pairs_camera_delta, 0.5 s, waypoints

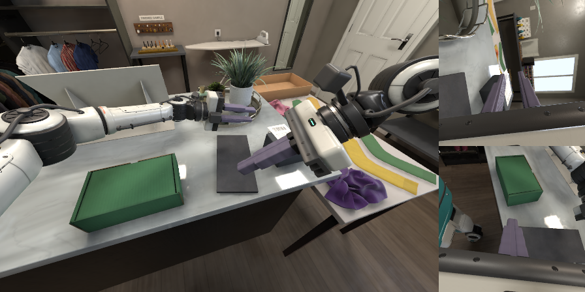R 55 47 328, -70 47 54, 8 -70 71, 0. L 112 -116 556, 96 0 29, 20 -73 -66, 28. Base. Head 0 45. Camera 436, 0 -71 -70

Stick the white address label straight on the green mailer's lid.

R: position x=+0 y=+0 z=+0 rotation rx=+0.0 ry=-0.1 rz=+0.0 grip=+1 | L: position x=+65 y=-12 z=+26 rotation rx=+0.0 ry=-3.3 rz=-3.3 | base forward=+0 left=+0 turn_left=+0.0
